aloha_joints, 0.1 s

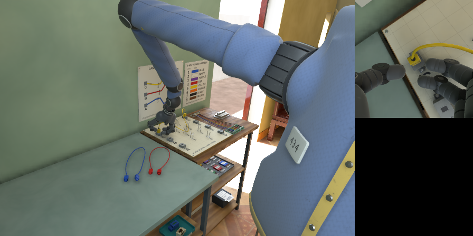R joints 111 40 124 102 36 -23 -54, 367 -986 46, 25 -42 -87, -97 -13 -22, 25, tips 0 -25 159, 15 27 160, -15 17 158. Torso joints 741. Base. Camera 399 287 684, -10 -91 -40, -100 9 5
[1.933, 0.703, 2.166, 1.778, 0.626, -0.395, -0.950, 0.16, 0.000, -0.025, 0.159, 0.015, 0.027, 0.160, -0.015, 0.017, 0.158, 0.741, 0.000, 0.000, 0.000]

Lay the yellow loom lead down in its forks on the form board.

[1.974, 0.674, 2.124, 1.870, 0.644, -0.433, -0.991, 0.17, 0.000, -0.025, 0.159, 0.015, 0.023, 0.160, -0.015, 0.022, 0.160, 0.742, 0.000, 0.000, 0.000]
